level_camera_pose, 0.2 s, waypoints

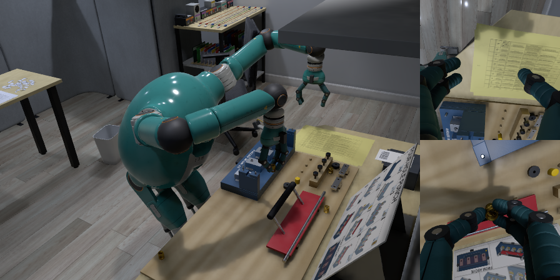R 145 675 938, 0 100 -1, 77 1 63, 7, tips 0 -13 145, 12 11 146, -12 10 146. L 383 708 1430, 0 100 -1, 88 0 -48, 75, tips 0 46 145, 12 -46 146, -12 -46 146. Base. Camera 852, -4 52 86, 100 7 0
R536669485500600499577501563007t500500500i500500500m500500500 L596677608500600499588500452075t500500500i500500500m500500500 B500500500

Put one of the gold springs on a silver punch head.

R529668495499600500577501563000t500507497i500494498m500494498
